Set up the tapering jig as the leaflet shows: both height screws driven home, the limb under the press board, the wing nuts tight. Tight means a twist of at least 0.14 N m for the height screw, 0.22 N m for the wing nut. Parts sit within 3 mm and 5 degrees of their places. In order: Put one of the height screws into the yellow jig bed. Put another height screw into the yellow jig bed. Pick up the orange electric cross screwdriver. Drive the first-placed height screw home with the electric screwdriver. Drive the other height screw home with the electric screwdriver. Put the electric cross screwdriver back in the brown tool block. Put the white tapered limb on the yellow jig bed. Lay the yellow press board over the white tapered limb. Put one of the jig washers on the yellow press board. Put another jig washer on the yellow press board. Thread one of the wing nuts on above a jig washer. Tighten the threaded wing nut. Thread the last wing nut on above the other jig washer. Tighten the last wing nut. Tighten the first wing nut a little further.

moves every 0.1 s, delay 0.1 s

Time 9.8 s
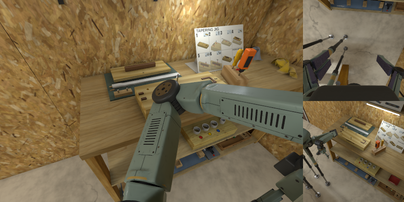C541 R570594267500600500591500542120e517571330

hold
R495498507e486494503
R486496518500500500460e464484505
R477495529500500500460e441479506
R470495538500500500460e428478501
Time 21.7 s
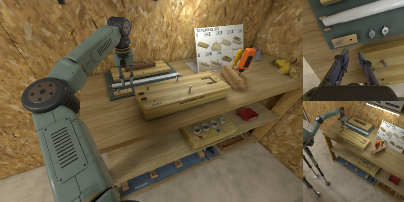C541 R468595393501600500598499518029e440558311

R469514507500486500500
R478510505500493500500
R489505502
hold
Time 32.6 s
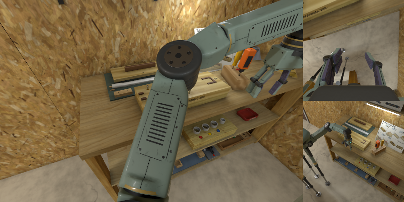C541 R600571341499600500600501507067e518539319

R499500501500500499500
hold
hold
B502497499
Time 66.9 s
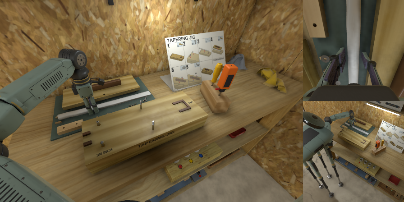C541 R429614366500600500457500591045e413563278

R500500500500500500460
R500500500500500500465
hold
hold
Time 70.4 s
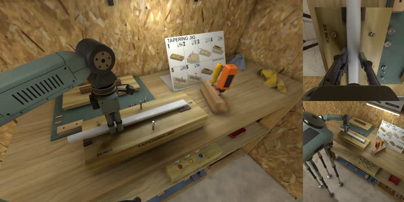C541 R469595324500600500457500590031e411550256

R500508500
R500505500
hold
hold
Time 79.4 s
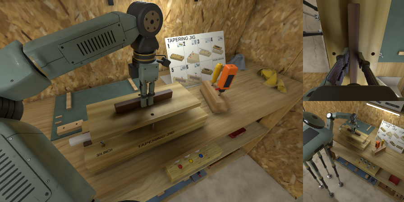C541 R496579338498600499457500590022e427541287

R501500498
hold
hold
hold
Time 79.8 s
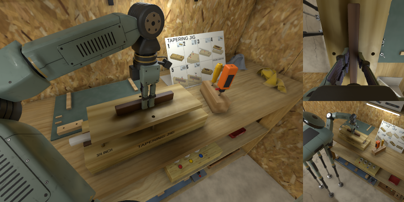C541 R497579337498600499457500590022e427541287

R500499500
R500501500
R500503500
R500503500
R500503499
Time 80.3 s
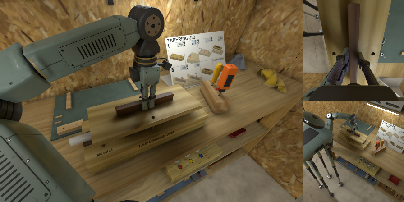C541 R497581337498600499457500590022e427541287

R500503499
R500504500
R500503500
R500503500
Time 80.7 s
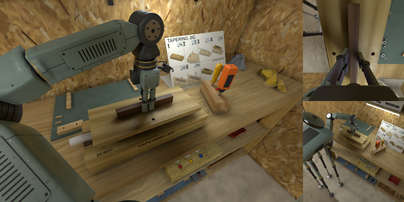C541 R497583337498600498457500590022e426542287

R500503500
R500503500
R500503499
R500503499
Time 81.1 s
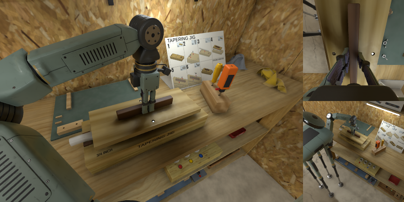C541 R497585337498600499457500590022e426543287

R500503499
R500503500
R500503500
R500502500
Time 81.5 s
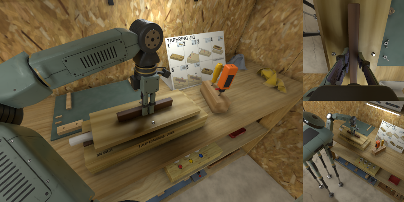C541 R497588337498600499457500590022e425544287

hold
hold
R500501500500500500518
hold
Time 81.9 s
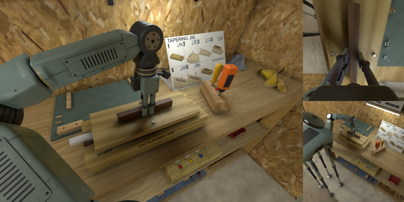C541 R497588337498600499457500590022e425545288

hold
hold
hold
hold
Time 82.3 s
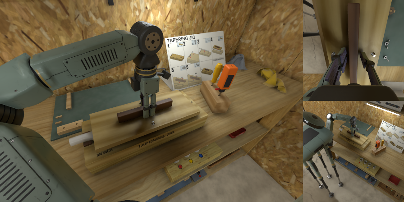C541 R497589337498600499457500590040e425545288

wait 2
R500489500
R499478500500501500500
R495472504500505500500
R488473510500511500497
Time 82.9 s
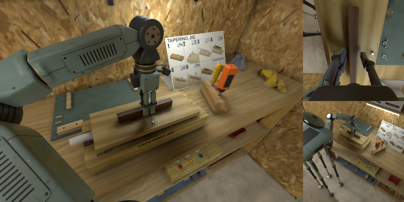C541 R497584337498600499458500591040e426543287

R473482519500522500500
R460493525500532500500e491519501
R452503526500539500500e488515493
R448507524500544500500e487507484
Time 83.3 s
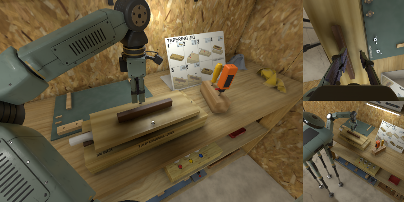C541 R486576344498600499486500599037e425546288

R448512518500546500500e487504480
R449518514500547499500e486508480
R453528510500546499500e485511480
R460537506500542500500e485517483
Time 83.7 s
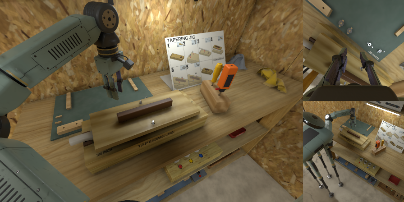C541 R465581353500600500550500587037e419549281

R471544503501536500500e487515483
R482546501500529500500e489517487
R491539500500518501500
R497528500500508500500
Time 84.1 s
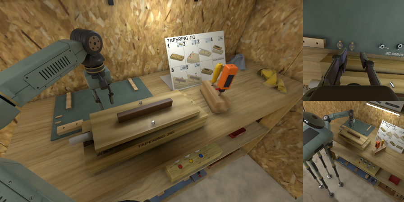C541 R452598354500600500587500549037e414556275

R499514500
hold
hold
hold
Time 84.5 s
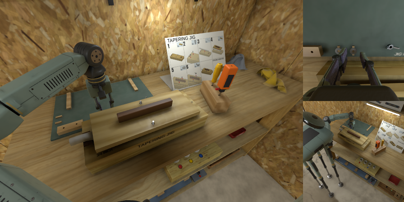C541 R451606354500600500590500543037e412560274

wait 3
R500508500
R500516500
R499520500500501501500
R499516500
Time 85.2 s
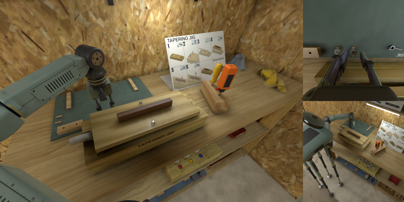C541 R451609354500600500590500543037e412562274

R500509500
hold
hold
R500500500500500500463
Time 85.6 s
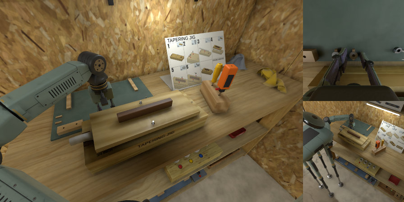C541 R451613354499600500591501542037e411564274

hold
hold
hold
hold
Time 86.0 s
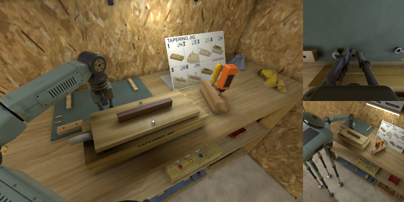C541 R451613354499600500591501542023e411564274

hold
hold
hold
R504488503
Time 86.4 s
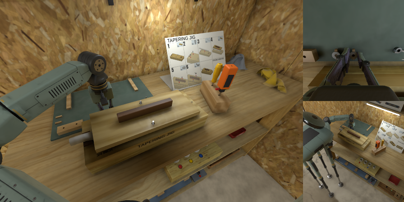C541 R451613354499600500591501542022e411564274

R511476507
R522468512
R531466515
R537467512500500500500
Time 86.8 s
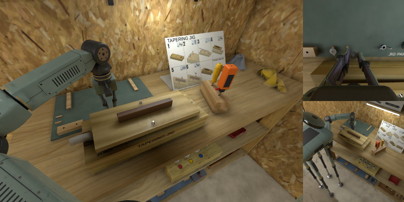C541 R457603358499600500591501542022e414559279

R540467507
R541468501501499499500
R542470495
R541474489
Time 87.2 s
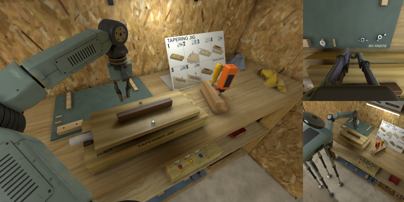C541 R474589360500600501590500543022e422551288

R537479484
R527488484
R517497488
R509501493
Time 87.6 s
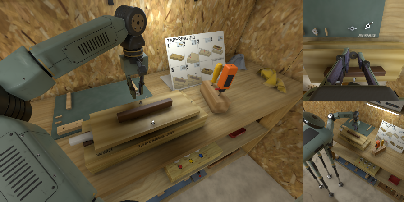C541 R488582354500600501590500543022e427545291

hold
hold
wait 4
R500501500
R501503498
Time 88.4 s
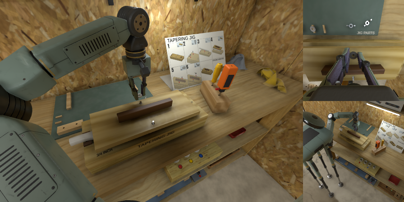C541 R489582353500600501590499543022e428544291

R501505497
R501505497
R501505498
R502504498
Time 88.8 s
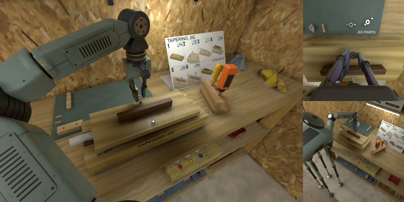C541 R490584352500600501590500543022e427545291

R502504498
R501505498
R500506499
R500506499
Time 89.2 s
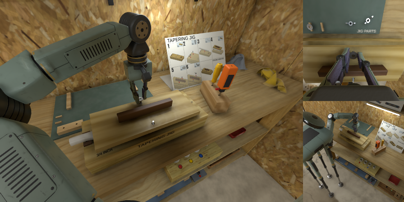C541 R490586351500600501590500543022e426546290

R500505499
R500505500
R500506500
R500506500
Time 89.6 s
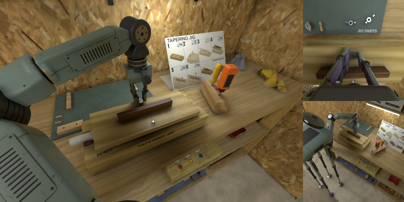C541 R490588351500600501590500543022e426547290

R500504500
hold
hold
hold
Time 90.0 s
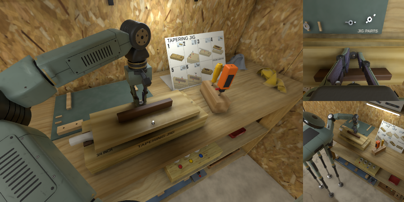C541 R490590351500600500590500543022e425548290

R500500500500500500514
hold
hold
hold
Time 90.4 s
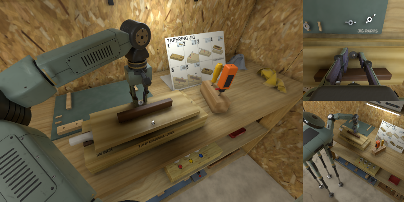C541 R490590351500600500590499543034e425548290

hold
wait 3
R499490501
R496480503
R482482511e501493496
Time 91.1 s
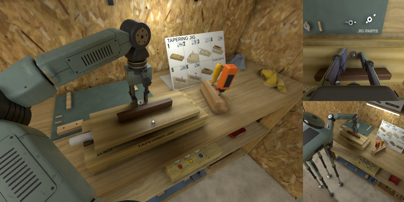C541 R490588351500600500590500543036e426547290

R466494519500500500503
R455507520500500500503
R453516514500500500503
R451522508
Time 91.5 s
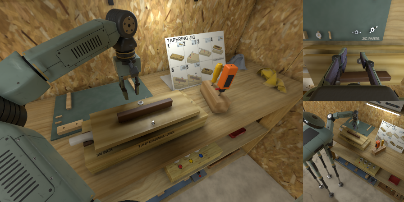C541 R478585357501600500590499543039e424547288

R452525501500500501500
R452526495
R455526489
R458525483
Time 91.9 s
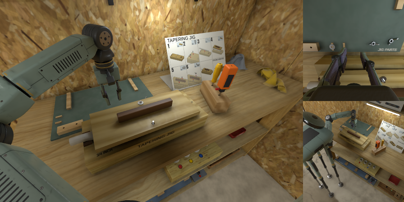C541 R458595358500600500590500543039e417555281

R463522481
R472516483
R482511486
R491506492
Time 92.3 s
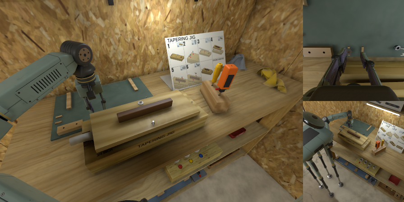C541 R442604351500600500590500543039e410562269

R497502497
hold
hold
hold
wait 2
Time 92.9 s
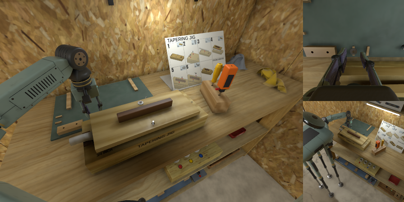C541 R440606349500600500590500543039e409563266

R500508500500501500500
R500516500
R500519500
R501515500
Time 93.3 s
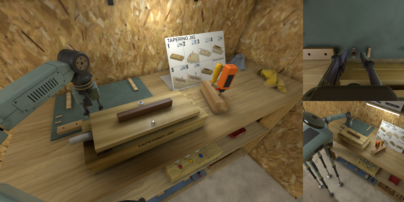C541 R440610349500600500591500542039e409565266

R501509500
hold
R500500500
R500500500500500500461
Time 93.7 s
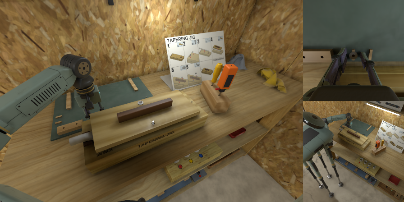C541 R440613349500600500591500542039e408567266

hold
R500500500
hold
hold
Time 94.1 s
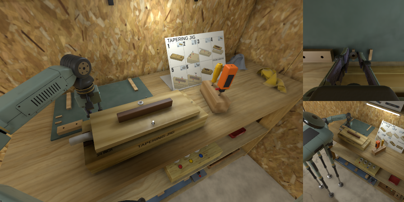C541 R440613349500600500591500542023e408567266

hold
hold
hold
R501485500
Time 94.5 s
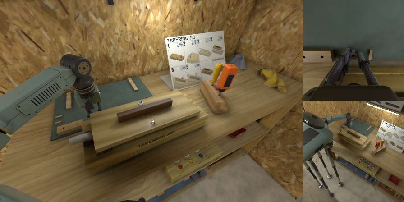C541 R440613349500600500591500542022e408567266

R502468499
R506455497e508466499
R512450495e512456497
R520449493e513460499
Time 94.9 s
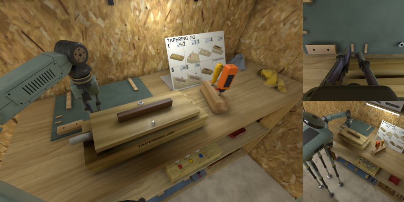C541 R442599348500600500591500542022e410560266

R528454490e512471501
R535461487e511478505
R542468485e508486506
R546475483
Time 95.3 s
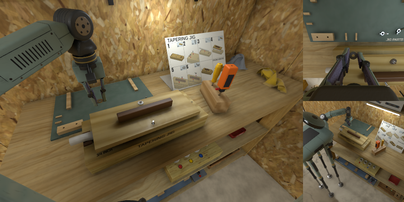C541 R454581344499600501591500542022e415546266

R549482482
R551488482
R553493481
R553499480e511492516
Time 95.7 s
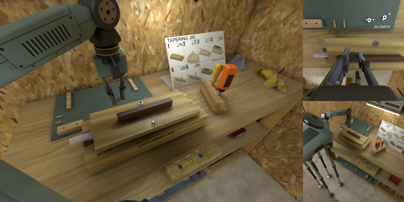C541 R475573336499600500591501542022e419539269

R553504481e509502525
R548511483e508508529
R542517485e508506525
R530520489e504511521
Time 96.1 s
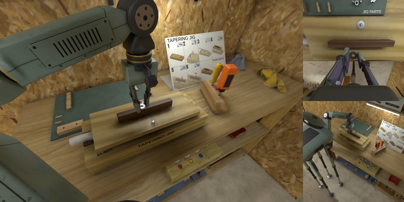C541 R496576328499600500591501542022e424538278

R516519494e500517518
R505512498e497517512
R501504500e498507504
hold
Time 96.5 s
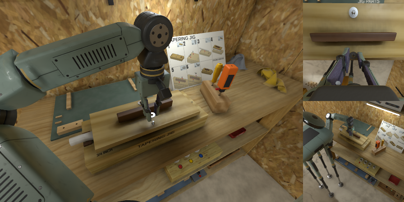C541 R502582326500600500591500542022e425543285

hold
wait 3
R500501499
R501503498
R502504498
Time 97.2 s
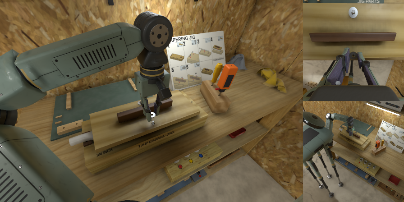C541 R502582326500600500591500542022e425543285

R502505497
R501505497
R501505497
R502504497
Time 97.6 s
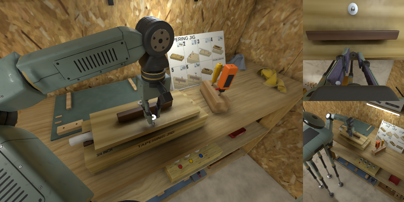C541 R503584325500600500591500542022e424544285

R502504498
R501505499
R500506500
R500506500
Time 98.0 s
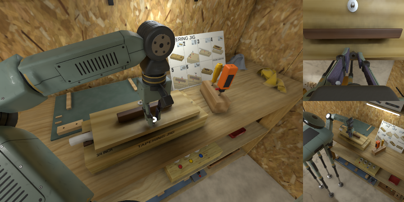C541 R503586324500600500591500542022e424544285

R500505499
R500505500
R500505500
R500505500
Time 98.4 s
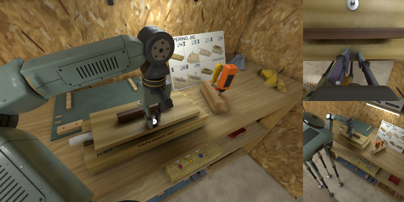C541 R503589324500600500591500542022e424545286

hold
hold
hold
R500500500500499500514
hold
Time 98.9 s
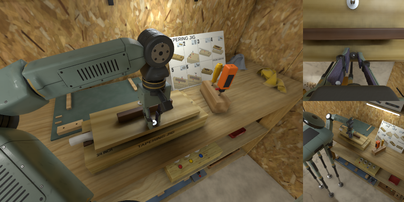C541 R503590324500600500591500542022e423546286

hold
hold
hold
hold
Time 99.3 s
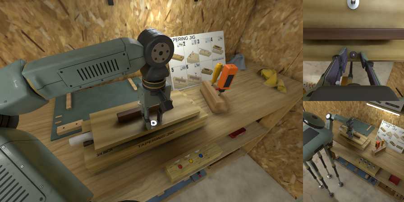C541 R503590324500600500590500543036e423546286

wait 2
R500489500500499500500
R498477503500496500497
R492469514500488500500
R486470526500478500500
